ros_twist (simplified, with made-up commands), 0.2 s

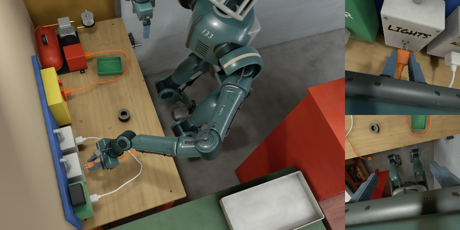R 351 -34 1180, 0 0 -100, 0 -100 0, 110. L 657 303 827, 70 -1 -71, -2 -100 0, 24. Base. Camera 612 732 2099, -24 -38 -90, -93 35 10

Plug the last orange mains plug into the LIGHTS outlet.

right_twist: {linear: {x: 0.000, y: 0.000, z: 0.000}, angular: {x: 0.00, y: 0.00, z: 0.00}}
right_gripper: {position: 0.110}
left_twist: {linear: {x: 0.032, y: -0.001, z: -0.001}, angular: {x: 0.00, y: 0.00, z: 0.00}}
left_gripper: {position: 0.001}
cmd_vel: {linear: {x: 0.000, y: 0.000}, angular: {z: 0.00}}
